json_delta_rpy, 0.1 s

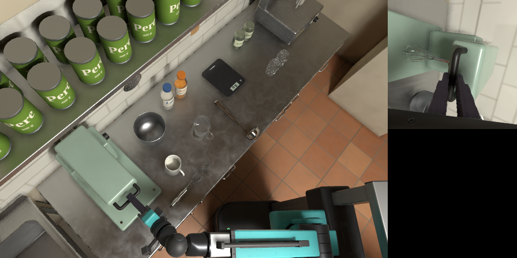R 767 -185 313, 62 -61 -49, 35 -34 87, 14. Camera 627 -74 1408, -9 -34 -94, -100 3 9

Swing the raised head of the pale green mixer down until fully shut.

{"arm": {"position": {"x": 0.1, "y": -0.2, "z": -1.8}, "rotation": {"roll": 0.3, "pitch": 0.6, "yaw": -0.5}, "grip": 0.07}}
